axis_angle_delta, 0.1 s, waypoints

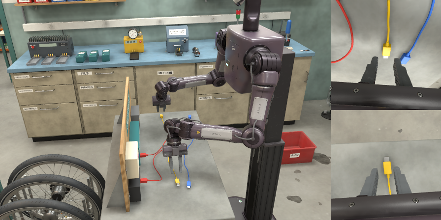R 431 -398 63, -1 -43 -90, -100 3 0, 29. L 450 221 62, 1 42 -91, -100 4 0, 29. Base. Camera 654 1341 974, -13 -88 -46, -99 16 -3

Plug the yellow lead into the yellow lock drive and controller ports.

right position: -0.2 -0.3 -4.1
left position: 0.0 0.9 -4.0; rotation: -0.18 -0.41 -0.89 0.2
base: 0.0 0.0 0.0
